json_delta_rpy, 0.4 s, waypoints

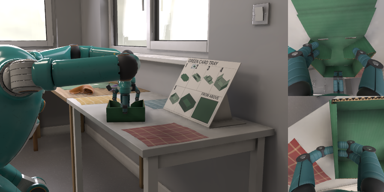R 514 -23 38, -1 0 -100, 32 95 0, 4, tips 0 -12 128, 12 10 130, -12 9 130. L 583 169 53, -14 -30 -94, 90 -44 1, 87, tips 0 53 146, 12 -52 147, -12 -52 147. Base. Camera 65 -1405 365, 36 92 -17, 93 -36 -1

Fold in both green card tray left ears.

{"right": {"position": {"x": 0.1, "y": 0.4, "z": -2.8}, "rotation": {"roll": 0.3, "pitch": -0.1, "yaw": 0.0}, "grip": 0.00, "thumb": {"thumb_x": 0.0, "thumb_y": 13.1, "thumb_z": -7.9}, "index": {"index_x": 0.0, "index_y": -11.9, "index_z": -6.8}, "middle": {"middle_x": 0.0, "middle_y": -10.6, "middle_z": -7.0}}, "left": {"position": {"x": 9.4, "y": 24.7, "z": 2.4}, "rotation": {"roll": -0.5, "pitch": 0.3, "yaw": 0.1}, "grip": 0.71, "thumb": {"thumb_x": 0.0, "thumb_y": 0.3, "thumb_z": -0.2}, "index": {"index_x": 0.0, "index_y": -1.0, "index_z": -1.0}, "middle": {"middle_x": 0.0, "middle_y": -1.6, "middle_z": -0.1}}, "base": {"forward": -0.3, "left": 0.0, "turn_left": 0.0}}
